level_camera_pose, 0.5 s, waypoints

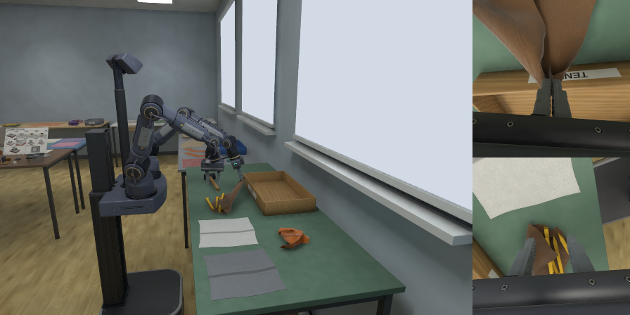R -116 487 1375, 1 99 10, -100 0 7, 42. L 30 535 1606, 31 95 0, 2 0 100, 2. Base. Camera 688, 0 25 97, 100 0 0
R471622594501599510400500507042 L508634651531595500502500600002 B500500500

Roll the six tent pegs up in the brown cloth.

R471621594500599510400500506042 L504629650531595500502500600005
